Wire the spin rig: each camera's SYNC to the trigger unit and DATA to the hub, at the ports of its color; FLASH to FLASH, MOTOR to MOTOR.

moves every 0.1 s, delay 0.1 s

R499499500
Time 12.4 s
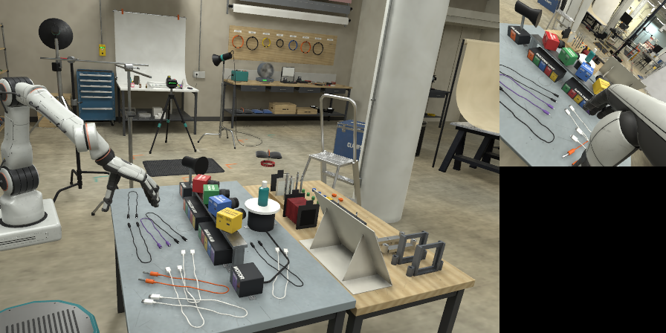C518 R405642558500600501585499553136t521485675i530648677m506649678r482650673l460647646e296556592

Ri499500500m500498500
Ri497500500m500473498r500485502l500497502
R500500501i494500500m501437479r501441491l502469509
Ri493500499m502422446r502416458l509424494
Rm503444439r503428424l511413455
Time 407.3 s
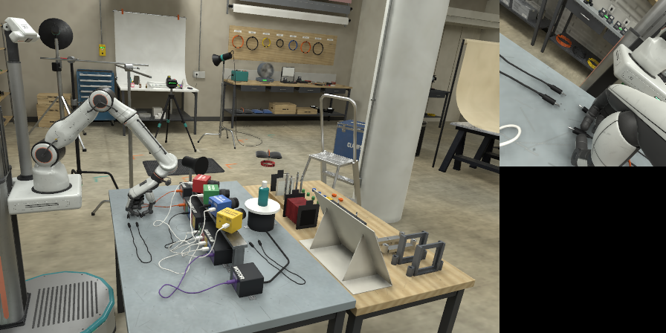C518 R385708666500600500405500468000t525551655i526581657m509561605r486557594l470556585e343571673

Rt500500499i500499499
Rt500502498i500498498m500500499r500500499l500500499
Rt500503497i500497497m500500496r500500496l501500496
Rt500503498m500500495
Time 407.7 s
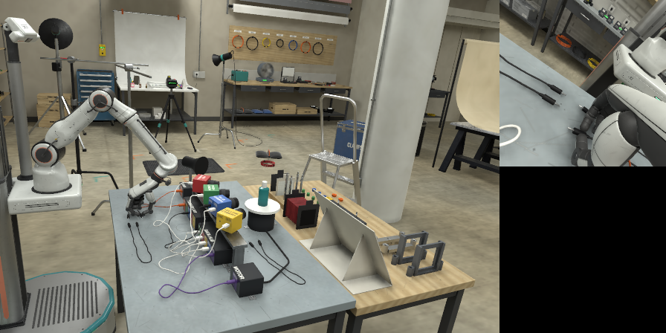C518 R385708666500600500405500468000t525552654i526579656m509561604r486557593l470556583e343571673

Rt500503499m500500495r500500496l501501496
Rm500500495r500500496l501501496
Rm500500496r500500496
Rm500500496r500501496l500501497
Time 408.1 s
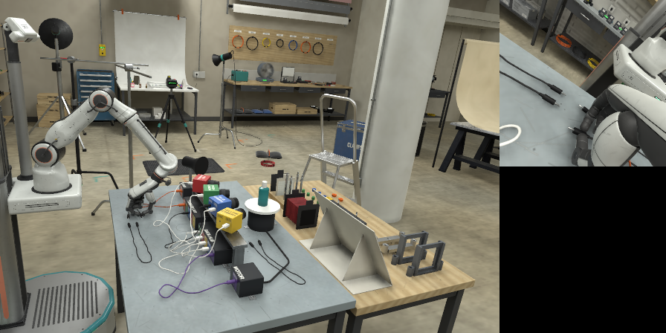C518 R385708666500600500405500468000t524552654i526579656m509562597r486557587l470557578e343571673

R499494499t501509496i502491496m500501497l500501498
R499487499t502518492i503483491r499502498
R497479498500498500500t503525486i505477485m500501497r499501497l500501498
R494474496500494500500t503524487i505477485m500501497l500501497
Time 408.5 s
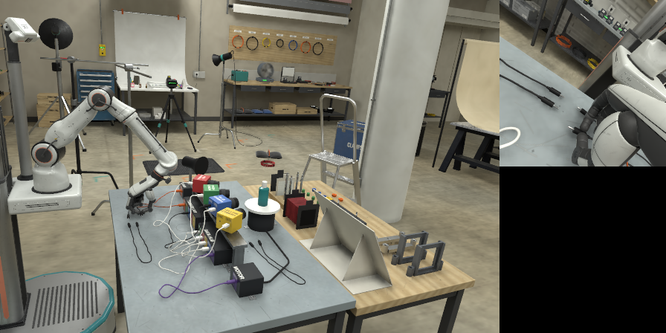C518 R385703665500600500406500467000t525554654i526579657m509563594r486558584l469558576e340569673

R491473494500490500500t503524487i505475484m500501496r500501497
R488474491500487500500r500502497l500501498
R488476491499485500500
R491480494499485500500
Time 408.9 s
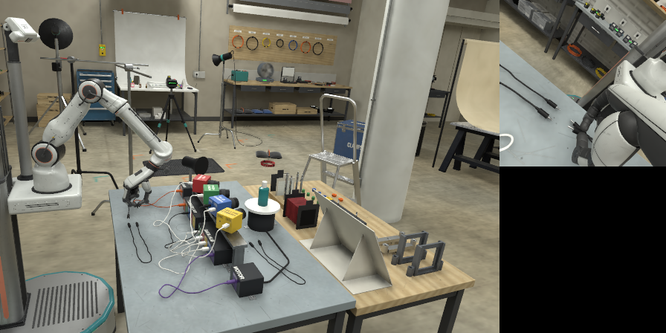C518 R380692662501600501413501450000t525554654i527578657m509564590r486560580l469559573e329560672

R498486499500484500500
R505493504500482500500
R509497506500482500500
R511498508500482499500
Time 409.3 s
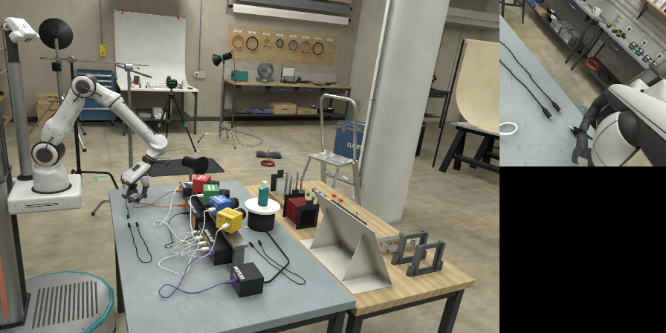C518 R382688663501600502430502429000t525554654i527578657m509564590r486560580l469559573e323557674

R512499508500482499500t503524486m500500499r500501499
R512499508500482499500
R512499507501482499500
R511498507501481499500
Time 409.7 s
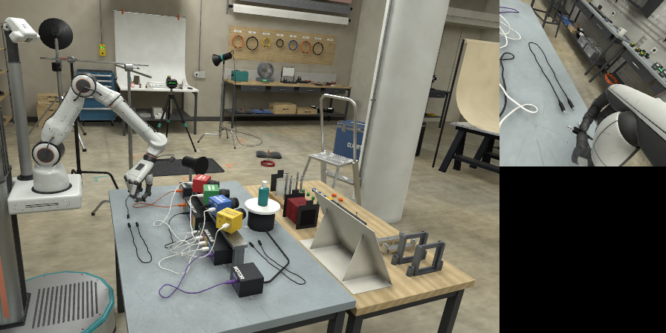C518 R388688666502600503452503412000t525554654i527578657m509564589r486561580l469559573e322557676

R511498507501481499500
R511498508501482499500
R511498507501482499500
R511499507502482500500
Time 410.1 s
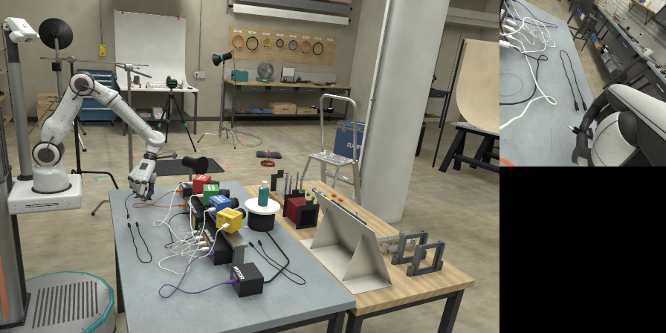C518 R393687670501600504479505402000t525554654i527578657m509564589r486561580l469559573e319555677

R511499507502482500500
R512498508501482499500
R511498508501482499500
R512498507502481499500
